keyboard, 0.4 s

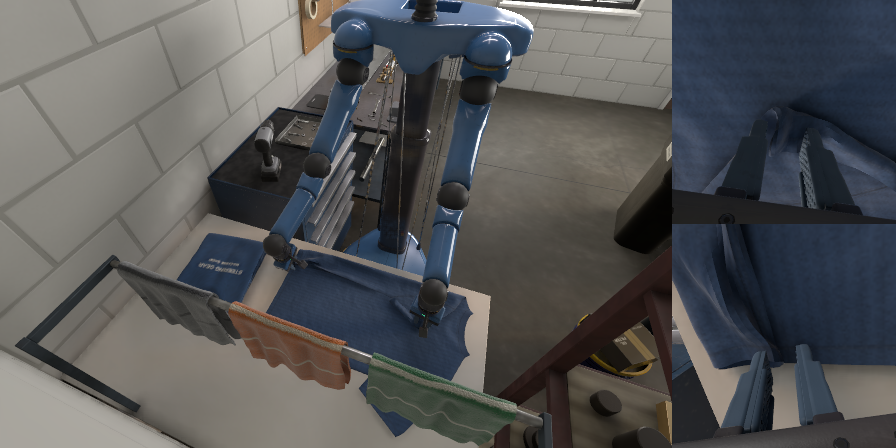R -189 1050 758, 13 93 34, -33 36 -87, 22. L 273 1043 508, 6 99 9, -86 0 51, 30. Base. Camera 1902, -1 74 68, 100 2 0

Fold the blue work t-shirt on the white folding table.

R> a4 r8 s10 k2 j1 z5 L> a3 r15 s4 e5 j1 z7
